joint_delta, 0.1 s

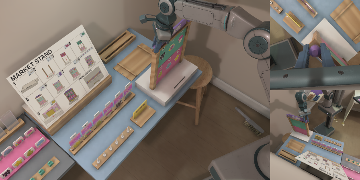R joints -6 42 23 65 -7 70 -51, 660 232 346, 4 18 -98, 97 -25 0, 22. Torso joints 579. Base. Camera -56 643 1218, 52 -23 -83, -40 -92 1

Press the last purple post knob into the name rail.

R500498501500501501500478 B500500500
